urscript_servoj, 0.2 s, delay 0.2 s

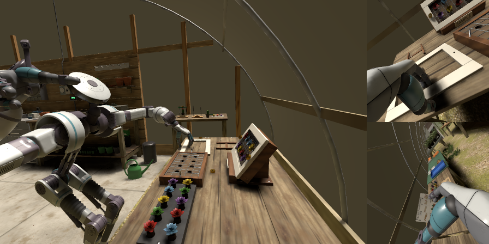R joints 37 80 47 129 42 -98 142, 574 -613 471, 98 -4 -17, -8 -97 -22, 119, tips 21 -14 152, 30 130 154, 6 130 155. L joints 127 79 -94 128 57 -67 60, 656 348 20, 0 0 -100, -100 -6 0, 48, tips 22 -23 153, 33 -92 155, 9 -92 154. Torso joints 291. Base. Camera 950 -925 445, -22 96 -18, 98 21 -6
servoj([0.6494, 1.3941, 0.8257, 2.2555, 0.7297, -1.7052, 2.4702]) # right
rq_move(0) # right
set_thumb([0.021, -0.014, 0.152]) # right
set_index([0.030, 0.130, 0.154]) # right
set_middle([0.006, 0.130, 0.155]) # right
servoj([2.2246, 1.3746, -1.6447, 2.2359, 1.0028, -1.1660, 1.0472]) # left
rq_move(151) # left
set_thumb([0.022, -0.023, 0.153]) # left
set_index([0.033, -0.092, 0.155]) # left
set_middle([0.009, -0.092, 0.154]) # left
set_torso([0.291])
set_base([0.000, 0.000, 0.0000])

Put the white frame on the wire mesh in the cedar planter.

servoj([2.2245, 1.3741, -1.6447, 2.2354, 1.0037, -1.1668, 1.0463]) # left
rq_move(178) # left
set_thumb([0.022, -0.029, 0.153]) # left
set_index([0.033, -0.085, 0.155]) # left
set_middle([0.009, -0.084, 0.154]) # left
